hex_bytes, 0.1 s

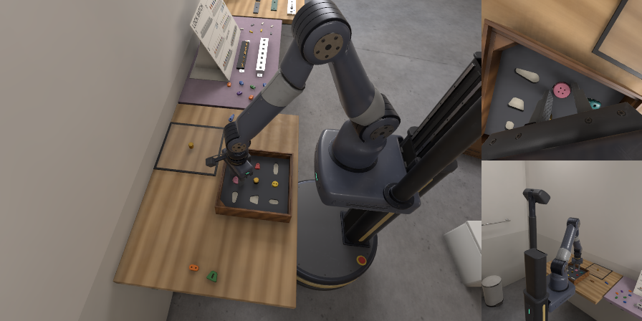R -6 825 489, 0 100 0, -58 0 82, 37. Base. Camera 871, 1 83 56, 100 -1 0

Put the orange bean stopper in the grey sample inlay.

80E7F677B800800800A90800800800
